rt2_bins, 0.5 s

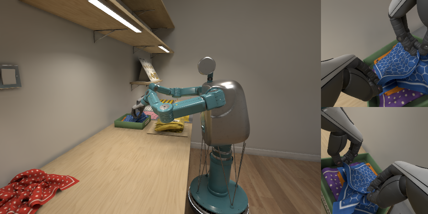R 667 -54 893, -1 10 -100, 93 38 3, 0, tips 14 41 123, 22 54 125, 4 50 124. L 662 61 865, 7 -16 -98, -99 -10 -5, 0, tips 16 -41 123, 20 -56 125, 4 -56 124. Base. Camera 251 1206 1220, 19 -96 -22, -98 -20 1

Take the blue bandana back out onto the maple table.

0 128 128 128 128 128 128 255 128 128 128 128 128 128 128 128 128 128 128 129 128 128 126 255 128 128 128 128 129 127 128 128 128 128 128 128
